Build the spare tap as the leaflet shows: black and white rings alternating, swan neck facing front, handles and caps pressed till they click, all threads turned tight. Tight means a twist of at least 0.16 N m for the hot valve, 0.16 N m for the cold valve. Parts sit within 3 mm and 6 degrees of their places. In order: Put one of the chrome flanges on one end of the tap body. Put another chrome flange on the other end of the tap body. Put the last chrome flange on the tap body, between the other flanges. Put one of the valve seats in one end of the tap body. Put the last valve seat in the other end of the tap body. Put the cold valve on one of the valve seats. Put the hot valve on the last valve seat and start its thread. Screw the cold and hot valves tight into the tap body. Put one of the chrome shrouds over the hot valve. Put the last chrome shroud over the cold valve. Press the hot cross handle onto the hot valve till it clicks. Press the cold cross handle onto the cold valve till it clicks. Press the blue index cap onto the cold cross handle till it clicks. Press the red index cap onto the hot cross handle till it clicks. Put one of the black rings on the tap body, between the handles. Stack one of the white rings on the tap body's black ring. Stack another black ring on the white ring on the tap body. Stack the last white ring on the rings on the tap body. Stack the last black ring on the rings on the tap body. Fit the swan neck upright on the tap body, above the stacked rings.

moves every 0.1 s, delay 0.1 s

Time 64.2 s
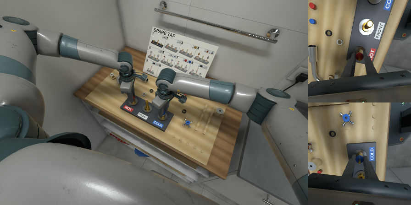C557 R514663343500600500419500441027e589588303 L470663368500600500466500406027e396556352 E524556

R501499499500571500500 L501499498500571500500
R501499499500571500500 L501499498500570500500e505491504
R501499499500570500500 L501499498500570500500
R501499499500570500500 L501499497500570500500
R501499499500570500500 L501499497500570500500e506492504
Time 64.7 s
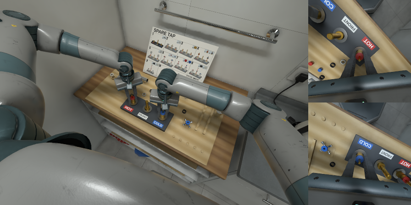C557 R514663343500600500409500541027e587598299 L470663368500600500402500482027e398553354 E524556

R501499499500570500500 L501499497500570500500
R501499499500570500500 L501499497500570500500
R501499499500570500500 L500499497500571500500e507492504
R502499498500567500500 L500499498500567500500
R502499498500547500500 L500499498500547500500
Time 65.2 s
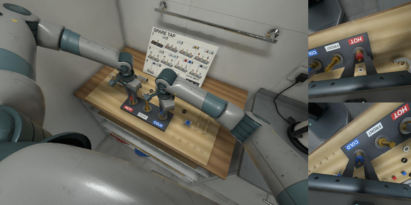C557 R514663343500600500489500599027e582609293 L471663368500600500435500576027e400549355 E524556

R502499498500525500500 L500499498500524500500
hold
hold
hold
R501499499500500500500
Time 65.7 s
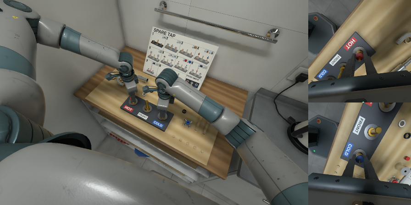C557 R514663343500600500522500598027e580611291 L471663368500600500462500592027e401548356 E524556

hold
hold
L500499498500500500500
R501499499500500500500
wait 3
R501499499500499500511 L500499498500500500511
hold
hold
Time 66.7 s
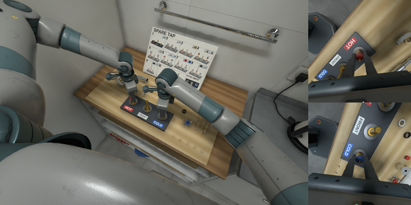C556 R514663343500600500523500597039e580611291 L470663368500600500462500593039e401548356 E524556

R499499498
hold
R500499498500485500500 L500498499500486500500
R501499498500464500500 L501498499500465500500
R502498499500445500500 L501499499500446500500
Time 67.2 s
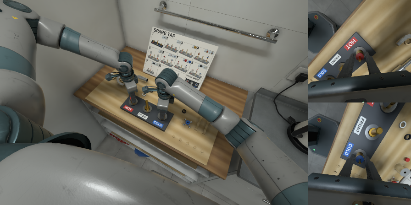C556 R514663343500600500507500600038e581609293 L470663368500600500449501586038e400549355 E524556

R501498499500436500500 L500499499500436501500e497509498
R501498499500434500500 L500499498500434501500
R500499498500433501500 L500499499501433500500
R500499498500433501500 L501499498501434500500e497507498
R500499498500433501500 L501499499501433500500
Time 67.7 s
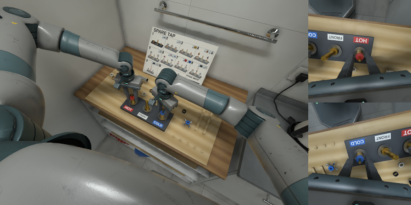C557 R514663343500600500421500562038e586599299 L470663368500600500400500507038e398553354 E524556

R500499499500434500500 L501498498500434500500
R501499499500434500500 L500499499500433500500
R501499499500434500500 L500499499500434500500e499509498
R501498499500434501500 L500499499500433500500
R500499498500434501500 L501498499500434500500
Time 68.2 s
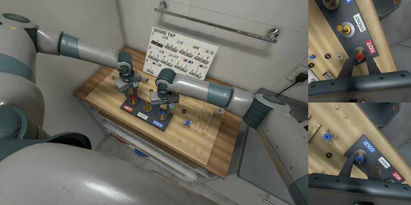C557 R514663343500600500405500468038e589589303 L470663368500600500439500420038e396556353 E524556

R501499499500433500500 L500499498500433500500e498507498
R500499499500433500500 L501499498500434500500
R500498499500433500500 L500499498500433500500
R500498499499434500500 L500499499500434500500
R500499499500434500500 L500499499500433500500e499507498
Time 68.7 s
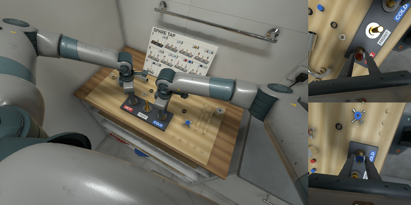C557 R514662343500600500475500403038e589580307 L470663368500600500534500406038e395559351 E524556

R500499498500434500500 L500499499500434500500
R501499498500433500500 L501499499500433500500
R501499498500433500500 L500499498500434500500
R501499499500433500500 L501499498500433500500e500508498
R500499499499434500500 L500499499500434500500
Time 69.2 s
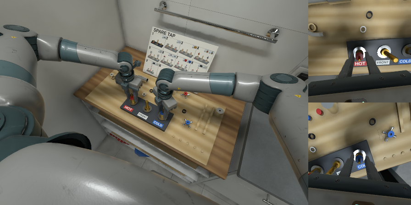C557 R514663343500600500567500426038e589573309 L470663368500600500597500476038e393563350 E524556

R500499499499434500500 L501499499500434500500
R500499499500434500500 L501499499500434500500
R501499499500434500500 L500499498500433500500e500507498
R501498499500433500500 L500498499500433500500
R501499498500434500500 L500498499500434500500
